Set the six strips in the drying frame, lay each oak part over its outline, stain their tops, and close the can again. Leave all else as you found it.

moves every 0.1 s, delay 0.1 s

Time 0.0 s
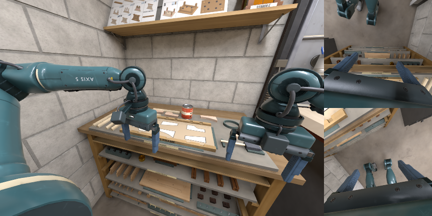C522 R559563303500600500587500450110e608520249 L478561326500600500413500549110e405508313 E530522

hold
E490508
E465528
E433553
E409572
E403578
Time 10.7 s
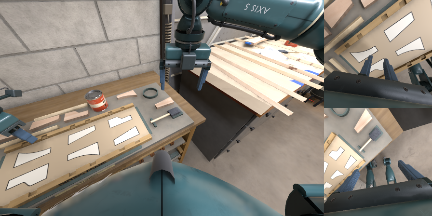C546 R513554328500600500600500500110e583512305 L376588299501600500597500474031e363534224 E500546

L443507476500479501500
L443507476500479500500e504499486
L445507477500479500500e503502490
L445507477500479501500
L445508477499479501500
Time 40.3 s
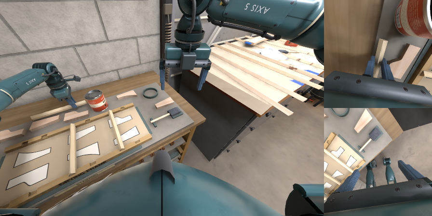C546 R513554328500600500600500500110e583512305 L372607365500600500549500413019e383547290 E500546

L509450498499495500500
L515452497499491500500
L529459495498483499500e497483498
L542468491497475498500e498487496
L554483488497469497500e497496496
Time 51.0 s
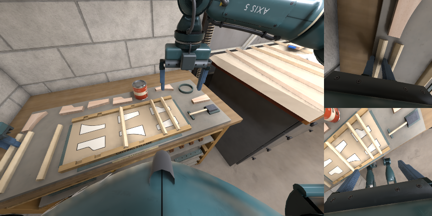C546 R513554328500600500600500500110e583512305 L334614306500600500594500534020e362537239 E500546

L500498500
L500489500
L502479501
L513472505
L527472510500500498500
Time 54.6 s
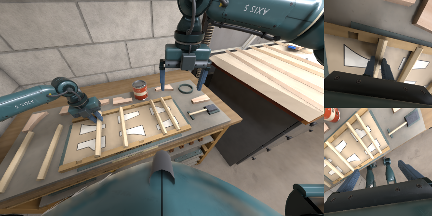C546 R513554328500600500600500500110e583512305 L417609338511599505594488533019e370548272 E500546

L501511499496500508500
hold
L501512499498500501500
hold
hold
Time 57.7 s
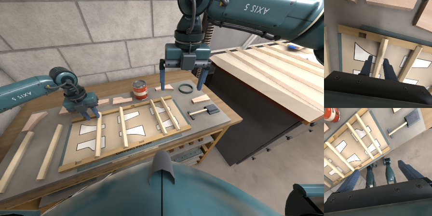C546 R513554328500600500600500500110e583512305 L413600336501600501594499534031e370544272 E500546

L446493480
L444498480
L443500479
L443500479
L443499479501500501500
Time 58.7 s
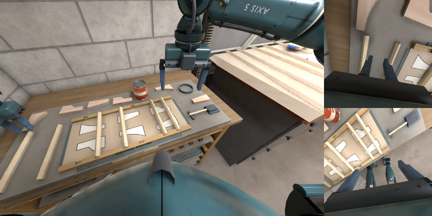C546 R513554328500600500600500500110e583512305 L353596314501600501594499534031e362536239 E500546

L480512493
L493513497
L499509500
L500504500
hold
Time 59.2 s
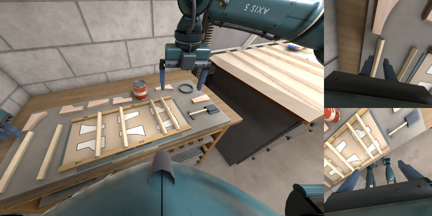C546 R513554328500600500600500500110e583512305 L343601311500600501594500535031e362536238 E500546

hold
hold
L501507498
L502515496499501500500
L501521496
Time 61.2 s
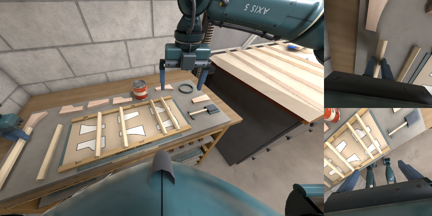C546 R513554328500600500600500500110e583512305 L349606311499600499594502534019e362536238 E500546

L550490519498500503500
L552492520498500504500
L554494520498500504500
L554496520498500504500e505507536
L553498520498500504500e509506541
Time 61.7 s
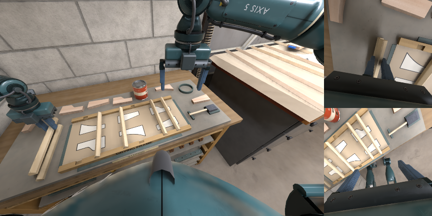C546 R513554328500600500600500500110e583512305 L377601322490599496594511534019e363540249 E500546

L550501519498501503500e511505540
L542506515498501502500
L532509512499500502500
L518512506
L507513502
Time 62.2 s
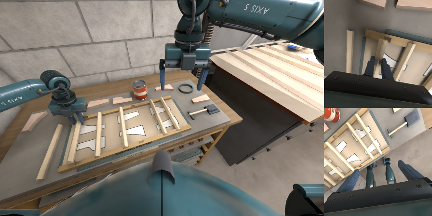C546 R513554328500600500600500500110e583512305 L400603330484598493593517532019e369543269 E500546

L501509500
L500504500
L500502500499500500500
hold
hold
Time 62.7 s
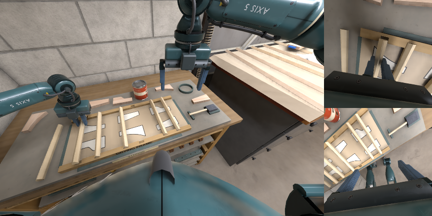C546 R513554328500600500600500500110e583512305 L401607330484598492593517533019e369545270 E500546

hold
L500502499
L501505497
L501506496
L500506497500501501500
L501504500501501501500
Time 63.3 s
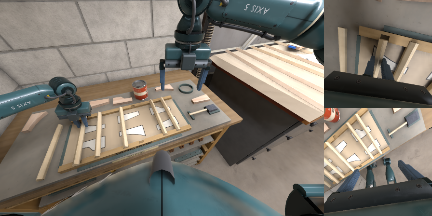C546 R513554328500600500600500500110e583512305 L401609329484598492593517532019e369545270 E500546

L502503502
L502503504501501500500
L501503505502501500500
L502503504503499497500
L503504503504498493500
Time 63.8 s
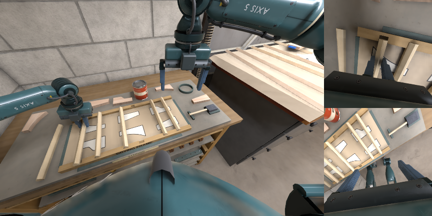C546 R513554328500600500600500500110e583512305 L401610330484598493593518532019e370546271 E500546

L502504501505499490500
L500505499505500489500
L500504499504500493500
L499504498502500497500
hold
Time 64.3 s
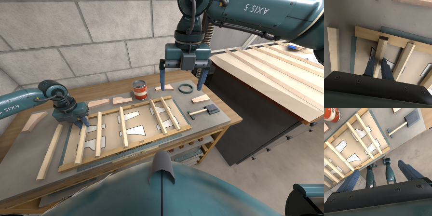C546 R513554328500600500600500500110e583512305 L401611330499600500594501534019e367545264 E500546

hold
L500504499
hold
L500503499500501501500
L499500501498501506500
L499497503497502510500
L500497504498501508500
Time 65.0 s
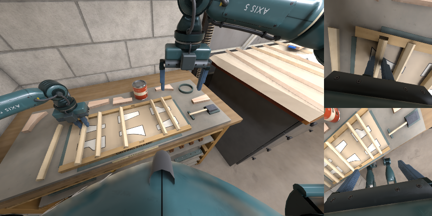C546 R513554328500600500600500500110e583512305 L401611330496600499594504533019e367545265 E500546

L500498504499501505500
L500499504500501504500
L501500504501501503500
L502501503503499499500
L503502501503498495500
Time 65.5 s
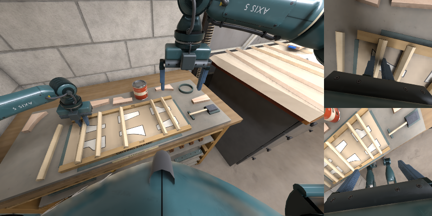C546 R513554328500600500600500500110e583512305 L401610332484599497593516532019e370546270 E500546

L502502500504499491500
L501502499505500489500
L501502499504500492500
hold
L500500500
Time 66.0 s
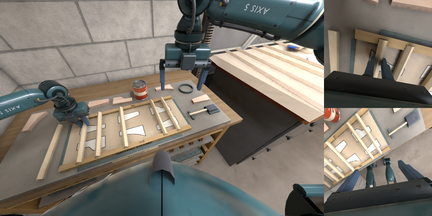C546 R513554328500600500600500500110e583512305 L401611332498600503594501534019e367545264 E500546

hold
hold
L500500500500500500512
hold
hold
hold
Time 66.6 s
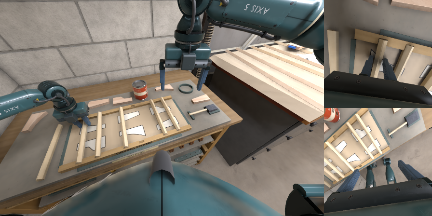C546 R513554328500600500600500500110e583512305 L401611332498600503594500534031e367545264 E500546

L500495500
L500485500
L493479497
L481478492499501499500
L465480487
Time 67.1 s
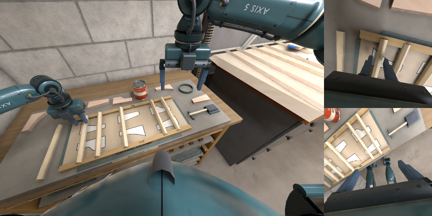C546 R513554328500600500600500500110e583512305 L399604331498600503594500534031e366544262 E500546

L450482482498501499500
L447486480
L453492483
L466501487499500500500
L483510494
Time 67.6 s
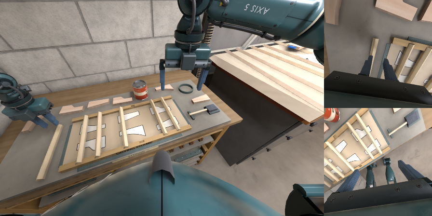C546 R513554328500600500600500500110e583512305 L374597322500600501595499533031e363539247 E500546

L495512498
L499508500
hold
hold
hold
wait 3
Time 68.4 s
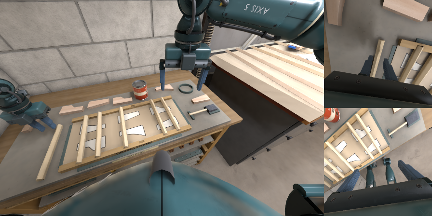C546 R513554328500600500600500500110e583512305 L371601321500600501595500532031e362539246 E500546

hold
R505503506500504500460 L502507498499501500500
R512507514500510500460 L502515495
R521516525500517500460 L501521495
R529525534500523500461 L500523497
R534531539500527500500 L501521499
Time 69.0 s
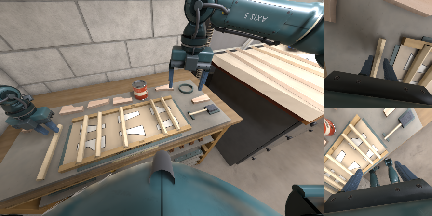C546 R520559336500600499598500481088e586514305 L372608319500600500595500532031e362539246 E500546

R536533542500529500500 L500517500
R536533542501529500500 L500510500
R536533542501529500500 L500505500500500500469
R536533542501529500500
R535534542501529500500
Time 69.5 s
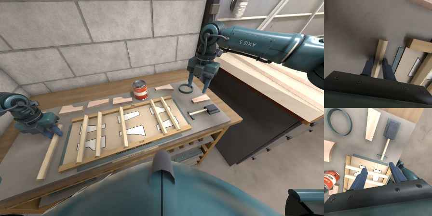C546 R540577359500600499573500432062e592524304 L372615319500600500595500532021e362540247 E500546

R534533541501528500500
R533533540501527500500
R527530533500522500500
R521527525500517500500
R511523515501510500500
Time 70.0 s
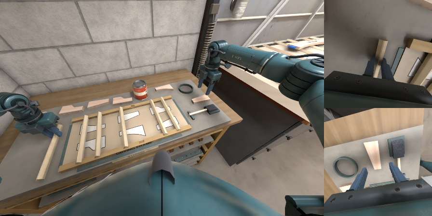C546 R558595378500600499533499406062e585534309 L372614319500600500595500532019e362540247 E500546

R504519507501504500500 L500499500
R500511503501501500500 L500491500
R500504502 L502483500
L510481503
R500500500 L520484507500500499500
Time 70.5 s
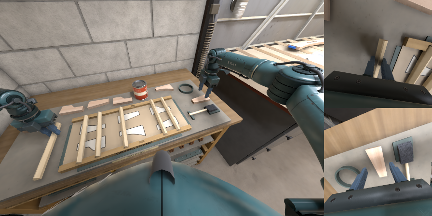C546 R560602382500600500527500404062e581539310 L373610319500600500595500532019e362540246 E500546

L535487514500500498500
L548489519500500497500
L556492521500500497500e506504532
L558493521501499496500e509505534
L558493522501499496500e512506537
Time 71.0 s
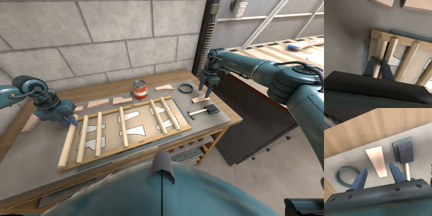C546 R560602382500600500527500404062e582539310 L397603328504600501595496532019e364542256 E500546

L558495521501500496500
L559496522501500497500
L559497522501499497500
L557498522501499496500
L557499522501499496500
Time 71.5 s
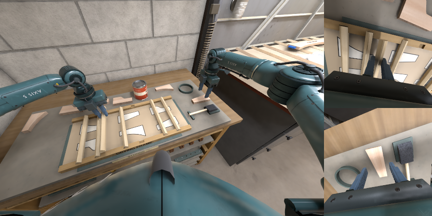C546 R560602382500600500527500404062e582538310 L429601340510599502594490533019e374546278 E500546

L556500521501500496500
L555501520501500496500
L546505517
L535508513501499498500e524502520
L520512507e514504510
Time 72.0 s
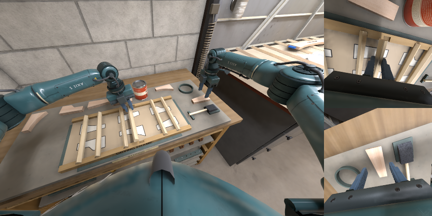C546 R560602382500600500527500404062e581538310 L457602350516599503593484534019e391550297 E500546

L507512502e505504503
L501509500e501504500
L500504500
L500502500
hold
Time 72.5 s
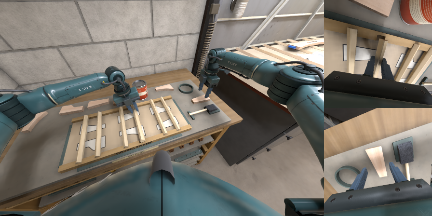C546 R560602382500600500527500404062e582538310 L461607352517599504592483534019e395552299 E500546

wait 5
L499500499
hold
L500500500
hold
hold
L500502500
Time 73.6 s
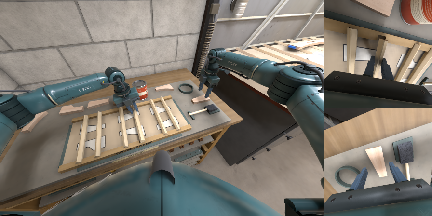C546 R560602382500600500527500404062e582538310 L461607352517599504592483534019e394552299 E500546

L499504501
L499505501
L499505501
L498503502501499500500
L496501502
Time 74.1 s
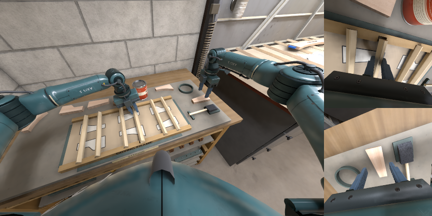C546 R560602382500600500527500404062e582538310 L460609352517599504592483534019e395553299 E500546

L495501502501499501500
L496501503
L495503502501501504500
L496504500499502508500
L498504499496501511500
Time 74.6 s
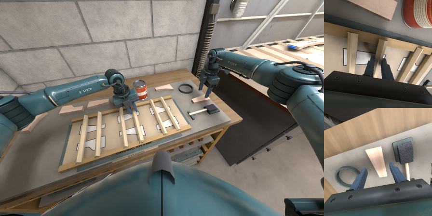C546 R560602382500600500527500404062e581538310 L459610353515599506593484533019e394553299 E500546

L500505499496500512500
L501504499497500508500
L501501500499500504500
hold
L500501500500500500500
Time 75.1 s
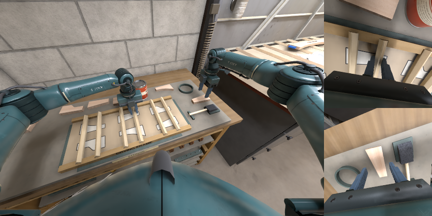C546 R560602382500600500527500404062e582538310 L459611353499600501594500534019e401551304 E500546

hold
hold
R500508500 L500501500500500500512
R499516500500501499500
R499522500
R500524500
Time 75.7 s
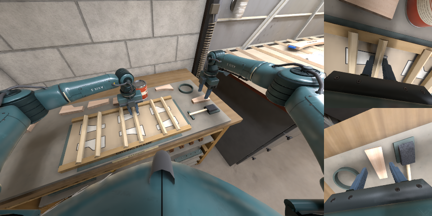C546 R560606382500600500526500404062e581540310 L459611353499600500594500534029e401552304 E500546

R500522500
R500517500 L501498500
R500509500 L500489500
R501504500500500500460 L498480499500500500523
R500501500500500500460 L486477498
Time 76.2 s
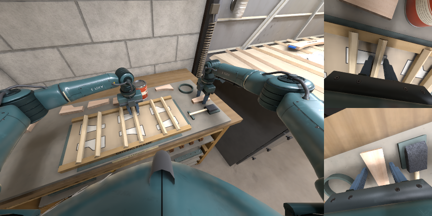C546 R560615381501600500526500403062e579545311 L459609353499600500594501534031e401551304 E500546

R500501500500500500460 L472478497
R499500500500500500460 L455484494
R500500500500500500460 L442490493
R500500500500500500490 L436495492
R500500500500500500490 L436497491
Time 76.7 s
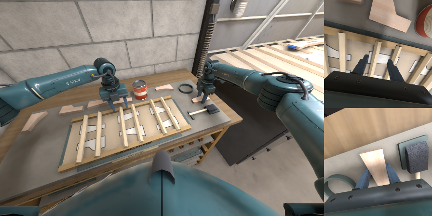C546 R560616382501600500526500403043e579545311 L440599350499600501594500534054e388546295 E500546

R500500500500500500490 L436498491
R500498500 L437498492
R500490500 L436497492
R499482498 L436497491
R491480492e511484497 L436497491e487493475
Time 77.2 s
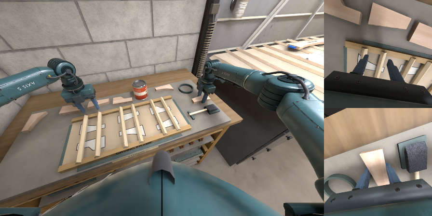C546 R560614381501600500526500404043e579544311 L405598346500600500594500534054e373544277 E500546

R481482484500499500500 L436497492e489492478
R468486473500498500500 L436497492
R458488464 L435497491500501501500
R453489461499498501500 L436498491
R452490459499498501500 L436498492
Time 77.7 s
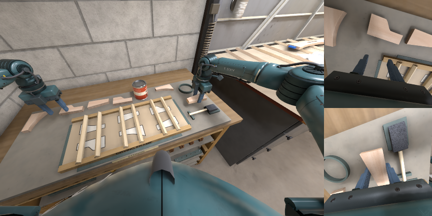C546 R546605370501600501528500404043e586537308 L369596341500600500594500533054e367541265 E500546

R451490459500498500500 L436498492
R450490459500498500500 L439498492
R451491459499498500500 L448502493
R453493460499498500500e480491507 L459506495
R461497467499498500500 L477511498
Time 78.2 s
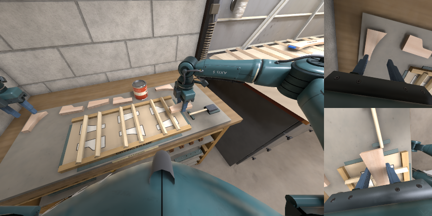C546 R519600348501600501532500405043e583533310 L336596337501600500594499533054e368541269 E500546

R469502474 L491514500
R481508484500499501500 L498510501
R492512493 L500504501
R498510498
hold
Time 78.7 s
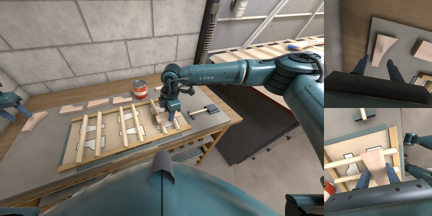C546 R505602336500600500534500406043e575532312 L330601336500600500594500533054e370543273 E500546

R500501501
hold
L500500500
hold
R500500500 L500502500
R500504500 L501508499499500500500
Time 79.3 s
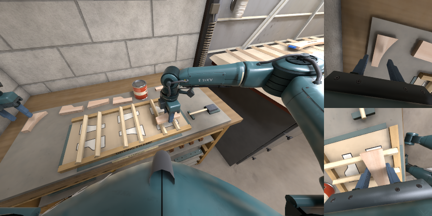C546 R505603336500600500534500406043e575533312 L330601336500600500594500533054e370543273 E500546

R500509500 L502515499499499500500
R500510500 L501520500
R500509500 L501522500
R500506501 L500521500
R500503501500500500513 L500516500
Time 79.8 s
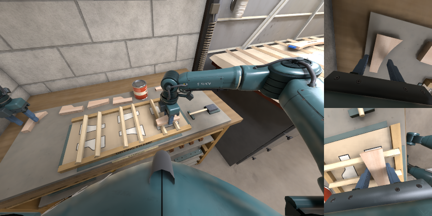C546 R505607336500600500534500406043e574535313 L330610336500600499594500534054e371546273 E500546

L500509500
L500504500500500500460
L500501500500500500460
L500500500500500500460
L500500500500500500460
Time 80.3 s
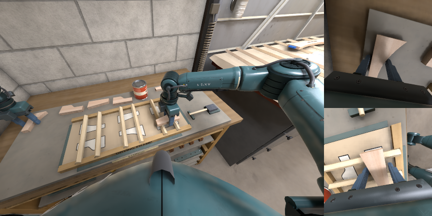C546 R505608336500600500534500406056e574536313 L330614336500600499594500534041e372548275 E500546

L500500499500500500464
hold
R500498500
R500489500
R502480500500500500497
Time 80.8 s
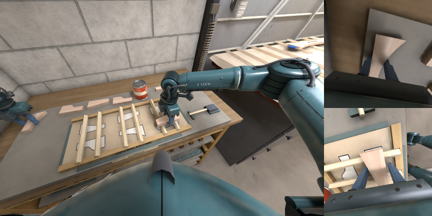C546 R505607336500600500534500406056e574535313 L330614336500600499594500534034e372548274 E500546

R512475504500503500500
R524475509499506500500 L500499500
R540482514500510500500 L500491500
R552492518500513500500 L502482501500499500500
R558497521500515500500 L511480500500494500500
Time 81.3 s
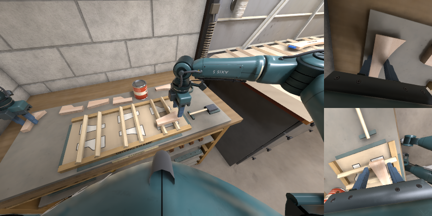C546 R519596341500600500523500403053e584530309 L330612336500600499594500534034e372547274 E500546

R559499522500515500500 L523483499500487500500
R559500521500515500500e530498481 L540487498501478500500
R559500520500515499500 L554489496501471500500
R560500521500515499500 L562490495500467499500
R559501521500515500500 L563491495500466499500
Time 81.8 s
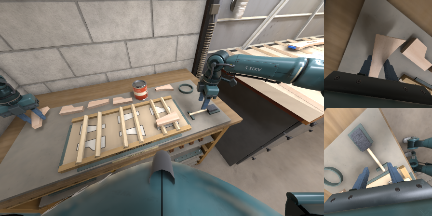C546 R551595352500600500494500400053e601530299 L350604334499600500575501566034e366543262 E500546

R559500521500515500500 L564492496500465499500
R558500521500514500500 L564492496500465499500
R557501521500514500500 L563492496499466498500e501498506
R555502520501514499500 L563492496499466498500e503499511
R548505517501512499500 L564492496500465499500e504500514
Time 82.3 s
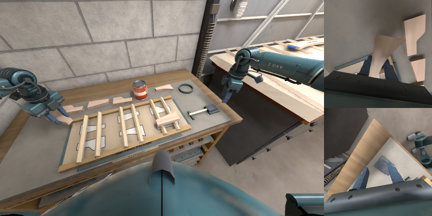C546 R584596364500600499466499406053e608533293 L384599331500600500519500598034e365541258 E500546

R536508513500509500500 L561494496500467500500e506501519
R520513508500505500500 L552498497499472499500
R507515503501502499500 L540503498499478499500
R502510501 L524509498500486499500
L509513499
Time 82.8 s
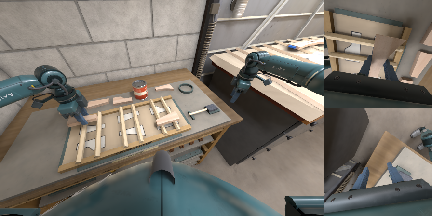C546 R597602368500600500456500410053e607536294 L412598329500600499469501595034e368542267 E500546

R499500500500500500500 L502510500500499500500
hold
L501501501
hold
L500500500
